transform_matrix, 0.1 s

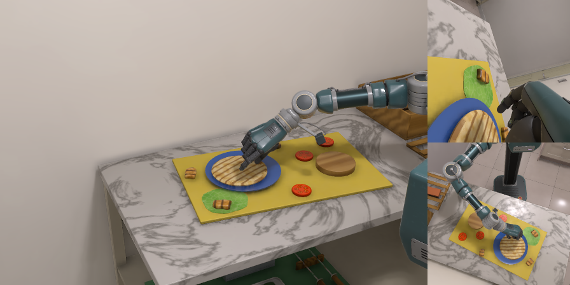R 644 -62 77, 47 19 -86, -8 98 17, 37, tips 16 11 125, 15 82 126, 6 43 74, -10 40 65, -22 39 59. Base. Camera -252 973 920, 62 -61 -49, -71 -70 -1
matrix: -0.876 -0.082 0.475 0.644 0.011 0.982 0.190 -0.062 -0.482 0.172 -0.859 0.077; gripper: 0.037; thumb: 0.016 0.011 0.125; index: 0.015 0.082 0.126; middle: 0.006 0.043 0.074; ring: -0.010 0.040 0.065; little: -0.022 0.039 0.059
base: 0.000 0.000 0.000

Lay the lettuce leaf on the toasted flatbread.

matrix: -0.846 -0.241 0.476 0.635 -0.142 0.962 0.234 -0.027 -0.515 0.131 -0.847 0.077; gripper: 0.033; thumb: 0.015 0.014 0.125; index: 0.014 0.079 0.126; middle: 0.006 0.043 0.075; ring: -0.010 0.040 0.067; little: -0.021 0.039 0.059
